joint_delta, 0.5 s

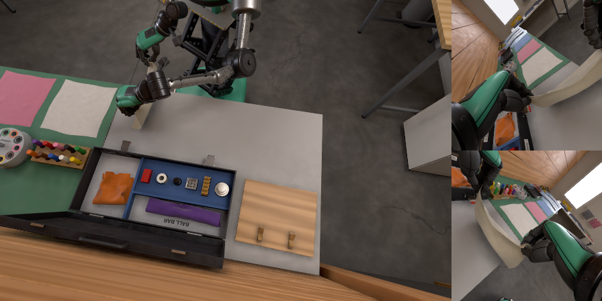R joints 124 -6 -108 96 79 -100 132, 445 78 986, 15 -11 -98, 80 -57 18, 0, tips 16 44 123, 22 56 126, 5 55 124, -13 50 121, -28 52 109. L joints 63 33 -27 77 80 -82 -42, 614 173 985, 9 -15 -98, -43 89 -17, 0, tips 12 -43 123, 22 -48 125, 2 -48 126, -12 -47 122, -27 -49 110. Torso joints 232. Base. Camera 758 676 1687, -28 -20 -94, -62 79 1

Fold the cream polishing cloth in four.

R390459549459414427509500t501509497i499492497m499499499r500500500l500500500 L448548513530530512474500t507474487i497517492m503509495r500499500l500500500 B500500500
